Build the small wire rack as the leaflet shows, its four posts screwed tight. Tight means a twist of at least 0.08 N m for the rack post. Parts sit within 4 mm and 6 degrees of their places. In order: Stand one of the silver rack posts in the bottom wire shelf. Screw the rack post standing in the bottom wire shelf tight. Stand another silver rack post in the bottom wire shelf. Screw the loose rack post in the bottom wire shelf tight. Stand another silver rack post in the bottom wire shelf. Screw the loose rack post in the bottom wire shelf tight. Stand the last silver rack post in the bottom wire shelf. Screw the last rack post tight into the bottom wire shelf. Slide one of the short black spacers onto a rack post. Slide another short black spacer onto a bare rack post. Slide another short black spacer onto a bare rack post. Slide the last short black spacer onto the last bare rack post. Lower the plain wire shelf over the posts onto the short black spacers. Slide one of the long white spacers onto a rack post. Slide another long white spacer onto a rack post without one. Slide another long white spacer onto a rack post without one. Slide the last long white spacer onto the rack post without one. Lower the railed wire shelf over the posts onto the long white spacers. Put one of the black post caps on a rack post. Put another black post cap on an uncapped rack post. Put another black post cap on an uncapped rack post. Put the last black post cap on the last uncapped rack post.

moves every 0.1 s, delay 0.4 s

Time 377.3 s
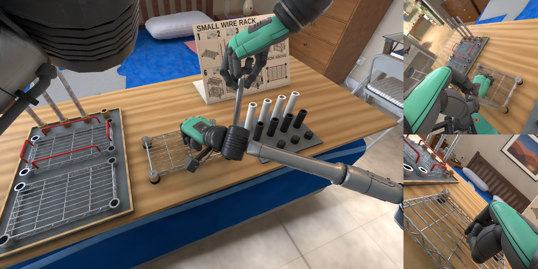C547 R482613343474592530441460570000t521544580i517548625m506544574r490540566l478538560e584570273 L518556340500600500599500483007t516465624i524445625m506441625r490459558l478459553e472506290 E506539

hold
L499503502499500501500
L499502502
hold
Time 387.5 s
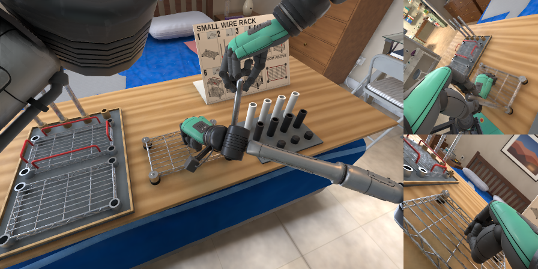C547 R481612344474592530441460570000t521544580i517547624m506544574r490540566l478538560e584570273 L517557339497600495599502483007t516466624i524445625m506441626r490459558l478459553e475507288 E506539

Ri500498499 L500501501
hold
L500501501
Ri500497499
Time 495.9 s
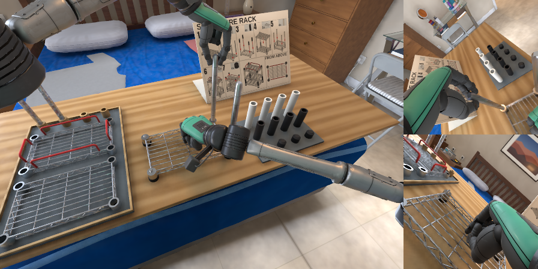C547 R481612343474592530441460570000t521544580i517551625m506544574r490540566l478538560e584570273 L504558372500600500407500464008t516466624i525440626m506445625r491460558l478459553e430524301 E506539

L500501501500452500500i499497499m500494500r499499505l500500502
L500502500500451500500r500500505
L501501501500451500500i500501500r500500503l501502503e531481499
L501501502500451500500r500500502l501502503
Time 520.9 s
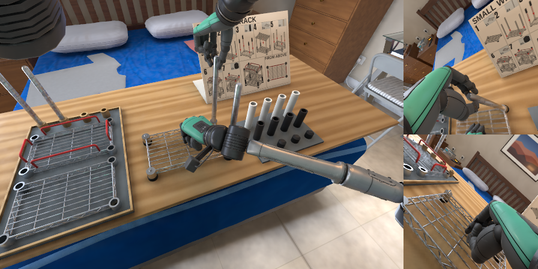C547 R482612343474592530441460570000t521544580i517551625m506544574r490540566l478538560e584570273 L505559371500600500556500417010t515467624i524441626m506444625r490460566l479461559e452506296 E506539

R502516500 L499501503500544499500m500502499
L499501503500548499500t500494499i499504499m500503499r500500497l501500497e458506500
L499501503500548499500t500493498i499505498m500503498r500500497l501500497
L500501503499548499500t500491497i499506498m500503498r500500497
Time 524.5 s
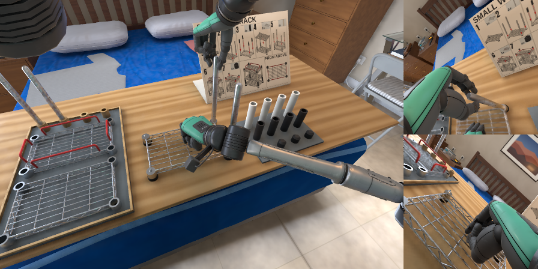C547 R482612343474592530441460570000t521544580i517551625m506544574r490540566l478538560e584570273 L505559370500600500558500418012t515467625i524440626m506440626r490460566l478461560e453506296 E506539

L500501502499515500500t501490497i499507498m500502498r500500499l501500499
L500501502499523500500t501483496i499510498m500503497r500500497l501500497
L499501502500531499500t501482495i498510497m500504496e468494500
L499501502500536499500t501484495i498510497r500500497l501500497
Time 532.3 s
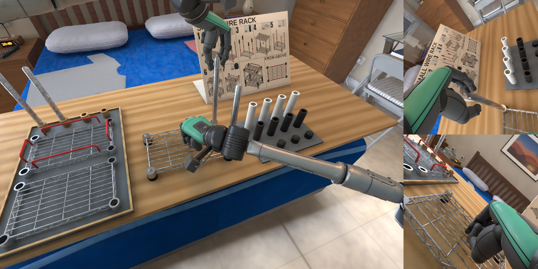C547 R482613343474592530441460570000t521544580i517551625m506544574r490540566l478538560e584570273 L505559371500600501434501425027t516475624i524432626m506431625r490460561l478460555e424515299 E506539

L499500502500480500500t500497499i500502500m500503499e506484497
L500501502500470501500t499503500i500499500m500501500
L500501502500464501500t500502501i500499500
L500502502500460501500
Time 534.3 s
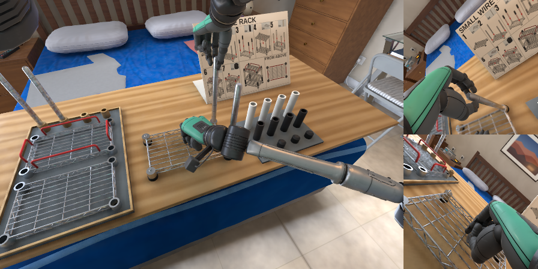C547 R482612344474592530441460570000t521544580i517551625m506544574r490540566l478538560e584570273 L505559371499600500536501407016t515468624i523436625m506437625r490460565l479461559e445504297 E506539

L500501502500512500500m500505500
L500501502500519500500t500498500m501500500
L500502502499523500500t501489497i499504499m500503498r500500498l500500499
L499502502499524499500t502482494i499508498m499506496r500500497l501500497
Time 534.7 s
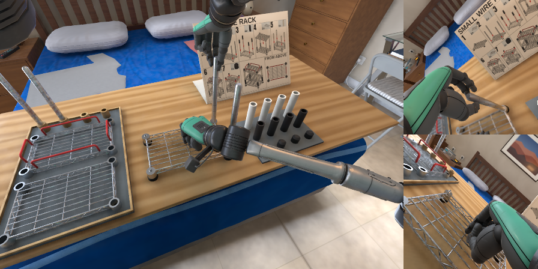C547 R482612343474592530441460570000t521544580i517551625m506544574r490540566l478538560e584570273 L505559371500600501533501406016t515470625i524434625m506443625r490460566l479461560e444504297 E506539

L499501502500524499500t501490497i499504499m499504498r500500497e479503500
L500501503500525499500t501490497i500502500m500504498r500500497l501499497
L500501503500525500500t500489496i500502499m500505497r500500497
L500501503500524500500t499486495i499504499m500505497r500500497l500500498
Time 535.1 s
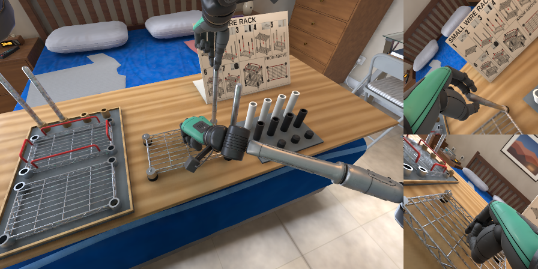C547 R482612343474592530441460570000t521544580i517551625m506544574r490540566l478538560e584570273 L505559371499600501510501401012t515468624i524435625m506445625r490460566l479461559e438505297 E506539

L500500503500524499500t498484494i499505498m500506497r500500497l500500498
L500500503499525499500t498482493i499506498m500506497l500500498
L500500503499525499500t498480492i499508497m500507496r500499497l500499498e493512502
L500500503500524499500m500506497l500499498
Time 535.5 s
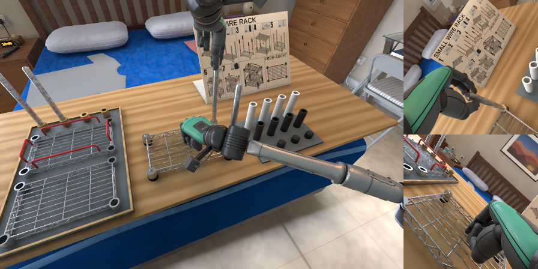C547 R482613344474592530441460570000t521544580i517551625m506544574r490540566l478538560e584570273 L505560371499600501476501403007t518465624i523439624m506447624r490460562l479460556e430507297 E506539

L501500503500524499500t496481492i499510497m499507497
L501500503500525500500m499506498r500499499l500499499
L500500503499525500500
L500500503499525500500t493481493m500503498r500499499l500499499
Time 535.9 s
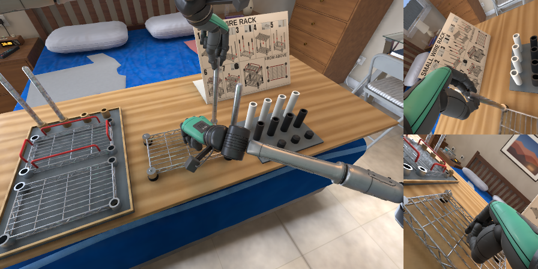C547 R482613344474592530441460570000t521544580i517551625m506544574r490540566l478538560e584570273 L505560371500600500445500417005t519463623i523438624m506448623r490460559l479460553e425512298 E506539

Ri501497499 L500500503499519499500
hold
Lt491483492i498511496r499499499
hold
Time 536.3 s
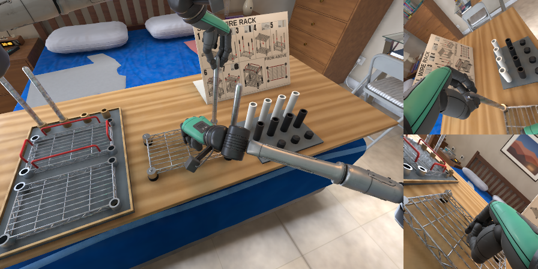C547 R482613344474592530441460570000t521544580i517551625m506544574r490540566l478538560e584570273 L505560371500600501420500440002t521462623i523438624m505451623r490459557l478459552e425519300 E506539

L501500502500500500500t493485493
Lt495492497i499505498m500501499
L502500503500499500500t500500501i501500500m500499500r501500500
L503500503499494500500t500501500i500499500
L504500503499488500500t500501500i500498500m500498500
Ri500497498 L503501502499478500500t499500499i500497500m500496500e497484497
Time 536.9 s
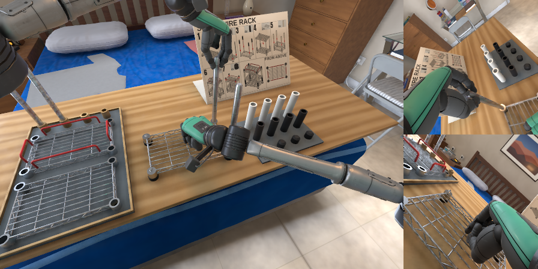C547 R482613344474592530441460570000t521544580i517551625m506544574r490540566l478538560e584570273 L505560372500600501411501454001t521461623i523438625m505451623r490457556l478458551e427522301 E506539

L502501501500467500500t499500499i500496500m500495501
L501501500500459501500t497505499i500493500m500484502r499501502l500501501
L502502501500457500500t495506500i500496501r500502506l501502505
L502502502500456500500t494507501i500499501m501490502r500501505l500502504e519474494
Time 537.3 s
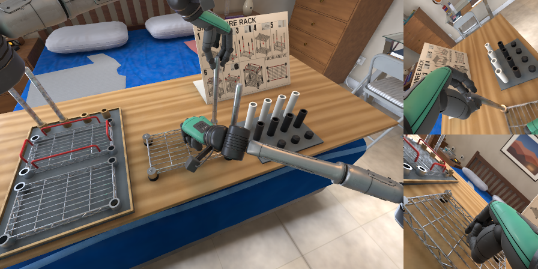C547 R482613344474592530441460570000t521544580i517551625m506544574r490540566l478538560e584570273 L505560372500600501416501445008t522467624i524436625m505450622r491457556l478458551e426521300 E506539

L500502502500457500500t497503501i500502500l501502506
L500500501500460501500i500503500m501499501r500500502
L500500502500465501500t500499500l501500504
L500501502500474501500i500501500r500500502l500500502
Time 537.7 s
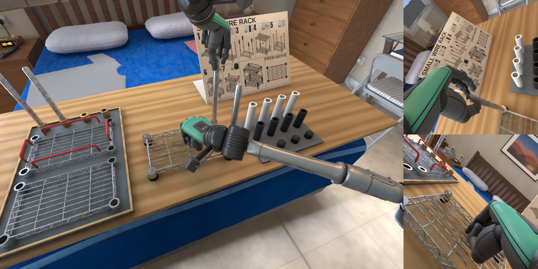C547 R482613344474592530441460570000t521544580i517551625m506544574r490540566l478538560e584570273 L506560372500600501457501410024t517472624i524430625m505435624r490459560l478460554e426511298 E506539

L499501502499484501500r500500502e518496499
L499501502499492500500
L500501501500497500500r500500502
hold
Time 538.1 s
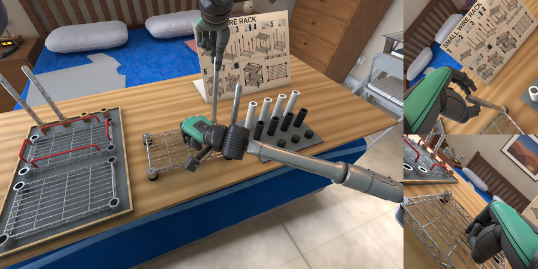C547 R482612343474592530441460570000t521544580i517551625m506544574r490540566l478538560e584570273 L506559372500600501509501400026t515474624i524433625m506433625r490459563l479461559e437505297 E506539

hold
Lt500499500m500501500r500501501
L498501501t500497500i500501500
Ri500498499 L497501500t501488497i499505499m500506498r500500498l500499498
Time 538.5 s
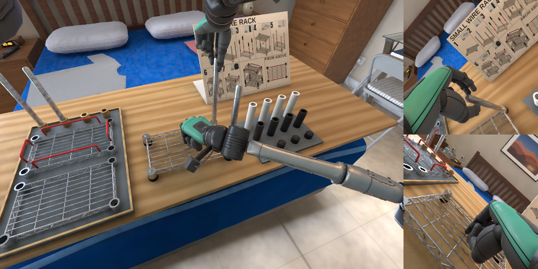C547 R482613344474592530441460570000t521544580i517550625m506544574r490540566l478538560e584570273 L506560372500600501520501402025t515474624i524433625m506433625r490459565l479461560e442504297 E506539

Lt500496500i500504500m500505500r499500500l501500500
L499501501499501500500t499497500i500504500m500504500l500500501
Lt499504501i501503501m500503501r500500501
Ri500499499 L499501502500502500500i500504500m500505500
L499502502500505500500i500505500m500505500
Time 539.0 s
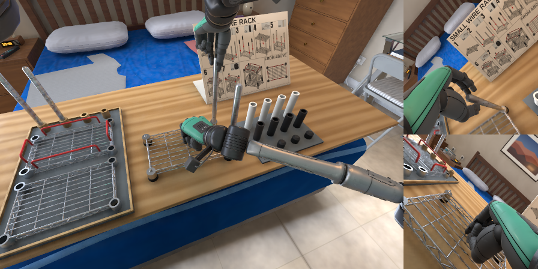C547 R482613344474592530441460570000t521544580i517550625m506544574r490540566l478538560e584570273 L505560371500600501519501402019t516470624i523435625m506435625r491460566l478461559e441504296 E506539

L500501502500509500500i500506500m500505500
L500501502499515500500i500505500m500505500
L500502502500521499500t501494499i499503499m500502499
L499502502500524499500t502482495i498507497m500507496r500500498l501500498
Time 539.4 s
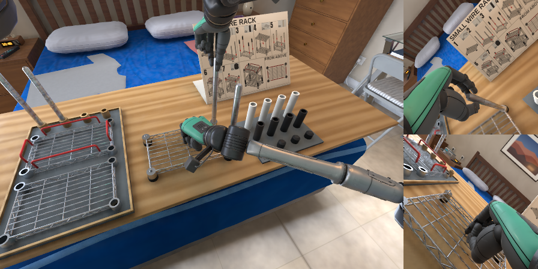C547 R482613343474592530441460570000t521544580i517550625m506544574r490540566l478538560e584570273 L505560371500600501518501402015t515470624i524439626m506441625r490460566l478461560e440504296 E506539

L499501502500525500500t503472489i497513494m499511493r500500497l501500497
Ri500500499 L499501502499524500500t503469486i497516492m499513492r500500497e485507501
L500501502499524499500i497517492r500500497l501500497
L500500502500524499500t501470487i496518492m499513493r500500497
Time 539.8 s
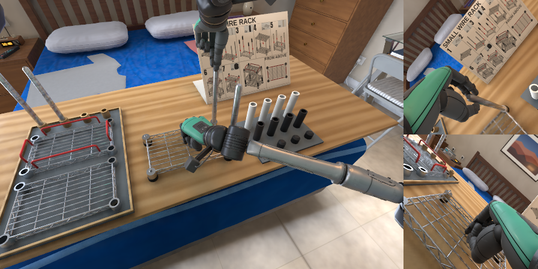C547 R482613343474592530441460570000t521544580i517550625m506544574r490540566l478538560e584570273 L505560371500600501498501400010t515470624i524444626m506446626r490460566l478461560e435505297 E506539

L500500502500524499500t498473489i496517493m498512494r500500497l501500498
L500500502500519500500t496476491i496516494m497509496r500500497l500500498
Ri500501500 L500500502499512500500t493479492i497515494m497507496l500500498
L500501502499509500500t493478491i496516494r500499497l500500498
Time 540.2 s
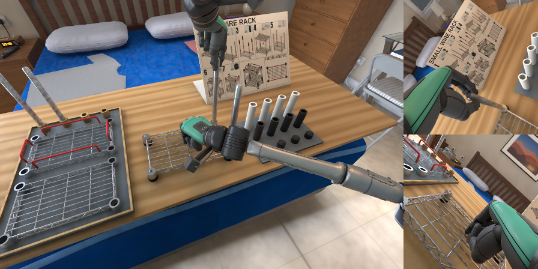C547 R482613343474592530441460570000t521544580i517550625m506544574r490540566l478538560e584570273 L505560371500600500465500406006t519466623i525443625m508447624r490460562l479461557e428508297 E506539

L499501503500508500500t494475489i497518492l500499498
L499501503500508500500t494472487i497520491m499506496
L499501502500508500500t494470487r499499499l500499499
L499501503499508499500i494518492l500499499
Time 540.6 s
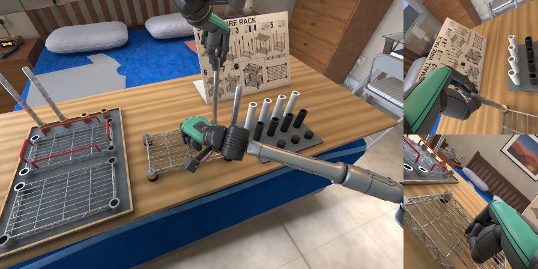C547 R482613343474592530441460570000t521544580i517550625m506544574r490540566l478538560e584570273 L505560371500600501442501419004t521466624i523442626m506451623r491460559l479461554e425513298 E506539

L499500503500508499500t499472486i492511495m500509494r499499499
L500500504500508500500
L500501504500508500500
L500500504499508500500t499474487i493515493r500498500l500499500e502502500
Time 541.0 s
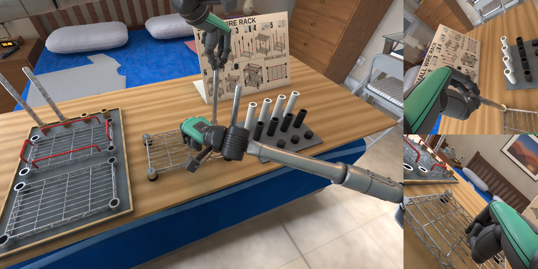C547 R482613344474592530441460570000t521544580i517551625m506544574r490540566l478538560e584570273 L505560371500600501433500426000t520464623i529448624m505451623r490459557l479460552e424515299 E506539

L500500505500509500500
L500500505500514500500
L500500504500518500500
Ri500499499 L500500504500514500500t497474488i496519492m500507496
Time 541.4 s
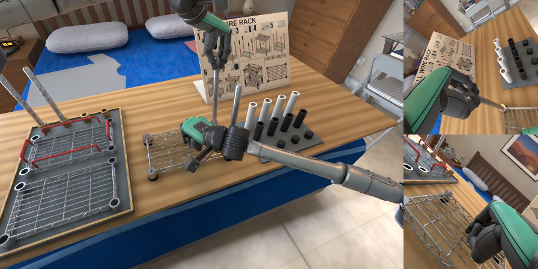C547 R482613344474592530441460570000t521544580i517551625m506544574r490540566l478538560e584570273 L505560371500600501425501434000t521462623i527444625m505451622r490458556l478459551e424518299 E506539

hold
Lt495475488i496520492
hold
hold
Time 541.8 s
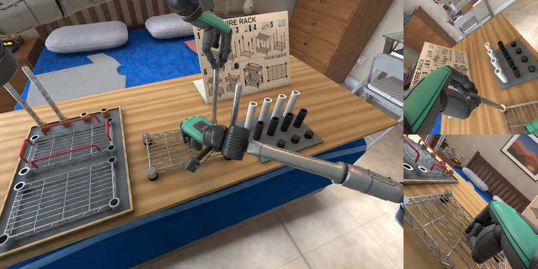C547 R482612344474592530441460570000t521544580i517551625m506544574r490540566l478538560e584570273 L505560371501600501414501450000t523462622i524441626m505452622r490457556l478458551e426520300 E506539

Ri500498499 Lt495475488i498522491m501505497
hold
Lt494475488i495518492
Ri501497499 Lt496475488i492511495m500508495
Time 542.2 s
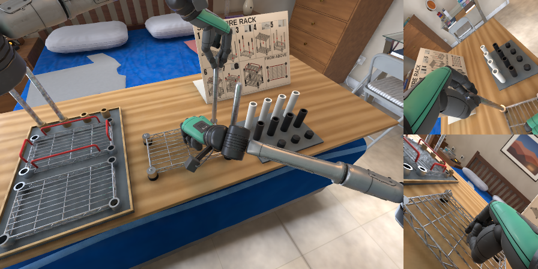C547 R482612344474592530441460570000t521544580i517552626m506544574r490540566l478538560e584570273 L505560371501600501411501455000t522461623i522441626m504453622r490457556l478458551e427521300 E506539

Lt497476488m500508495
Lt496483492i494509496m500503497r500501501l501501501
Lt493500499i496500498m501491501r500504504l501502505
Lt492512502i497491500m502483503r500502508l501502507
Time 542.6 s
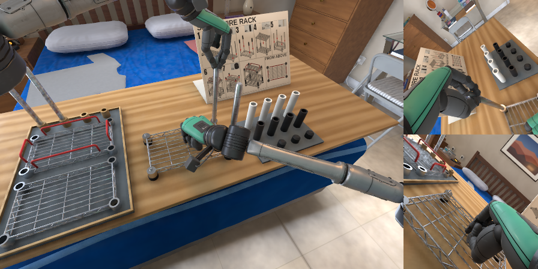C547 R482612344474592530441460570000t521544580i517552626m506544574r490540566l478538560e584570273 L505560372501600501411501455000t523461622i529447625m505452622r490457556l478458551e427521300 E506539

Ri501496498 Lt492515503i498490500m500481504r500501505l500501504
Lt494514502i498493500m502481504r500500503l500500502
Lt498506501i499496500m501493501r500500502l500500502
Lt500501500i499499500m501500500
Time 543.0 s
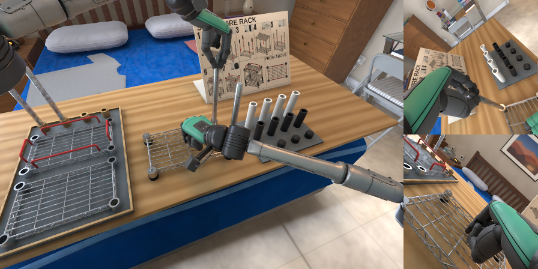C547 R482612344474592531441460570000t521544580i517552626m506544574r490540566l478538560e584570273 L505560371500600501411501455000t523459622i527442625m504450622r490458558l478459553e427521300 E506539

Li500501500r500500502
Li500501500l501501501
hold
hold
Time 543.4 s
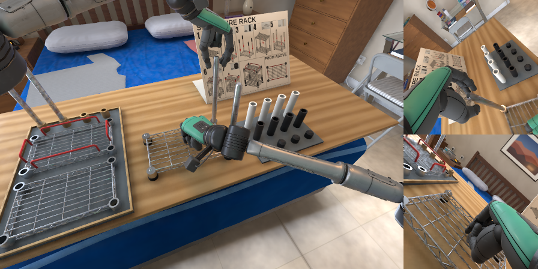C547 R482612344474592530441460570000t521544580i517551625m506544574r490540566l478538560e584570273 L505559372501600501411501454029t514475625i524432626m506430626r490460564l478460558e427521300 E506539

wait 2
L499491502t500502500i500498500m500498500
L496481502499499500500
L483474502499494500500
L467476503500488500500e474484490
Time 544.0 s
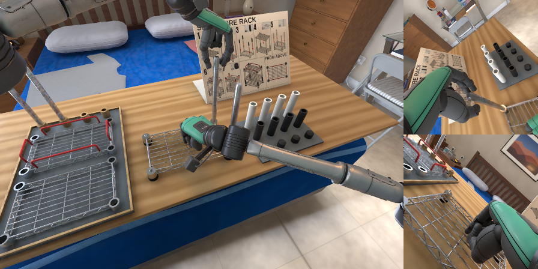C547 R482612344474592530441460570000t521544580i517551625m506544574r490540566l478538560e584570273 L505559372500600501411501454026t515474625i524433626m507432626r490460566l479461560e427521300 E506539

L453481503500483500500e462483485
L446486503499481500500
L444488503499480500500
L444489503499480500500
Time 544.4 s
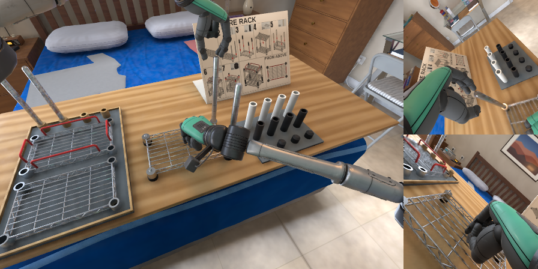C547 R481612343474592530441460570000t521544580i517550625m506544574r490540566l478538560e584570273 L501552372500600500414500450030t514476625i524431626m507430626r490460566l479461560e426518300 E506539

Ri500498499 L444489503500480501500e469491480
L444489503500480501500e472491479
L444488503499480500500e475494480
L444490503499480500500e478496482
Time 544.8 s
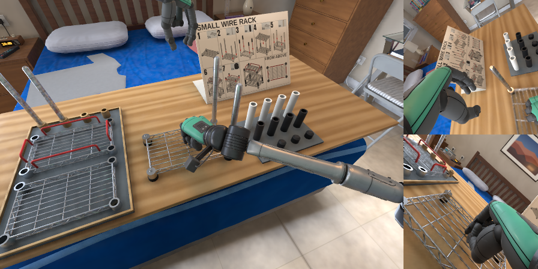C547 R482612343474592530441460570000t521544580i517550625m506544574r490540566l478538560e584570273 L480545372501600501430501429030t514476625i524431626m507430626r490460566l479461560e410513293 E506539

L444492504499480501500
Ri500499499 L444496504500480501500
L444500504500479500500
L445504504499479500500
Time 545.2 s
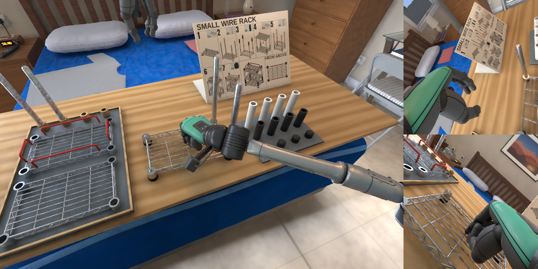C547 R482612343474592530441460570000t521544580i517550625m506544574r490540566l478538560e584570273 L457540372501600500453501412030t514476625i524431626m507430626r490460566l479461560e398510285 E506539

L445510503499480501500e486505487
L445514503499480501500e486505485
Ri500500499 L445516503500480501500e487507487
L445516503500480500500e489507489
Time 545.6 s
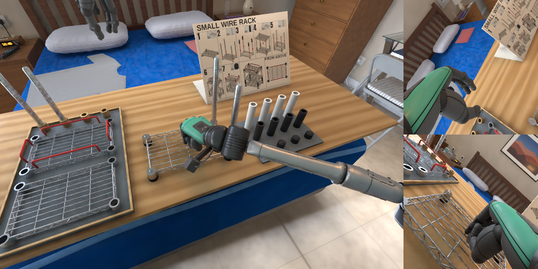C547 R482613344474592530441460570000t521544580i517550625m506544574r490540566l478538560e584570273 L434539373501600501480501402030t514476625i524431626m507430626r490460566l479461560e390511278 E506539

L445518503499480500500e491507490
L445517504499480500500
L445518504500480501500
Ri500500499 L446518503500480501500
